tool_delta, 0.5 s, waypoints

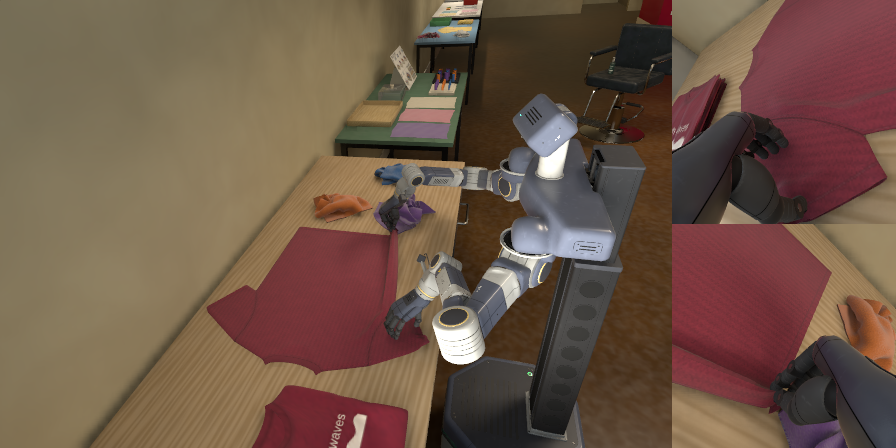R 139 920 1388, 16 99 -6, -94 17 29, 0, tips 14 44 122, 22 53 126, 2 48 124, -12 47 122, -28 49 109. L 120 951 900, 0 100 0, 98 0 22, 61, tips 15 -9 124, 21 -85 125, 4 -85 125, -13 -85 122, -28 -87 109. Base. Camera 1801, -5 54 84, 100 9 0

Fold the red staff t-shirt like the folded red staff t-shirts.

R499500500499500500500t507536477i496473486m503491494l500500500 L500499513500500501500t499501500i500500500m500500501r500500500l500500500 B500500500
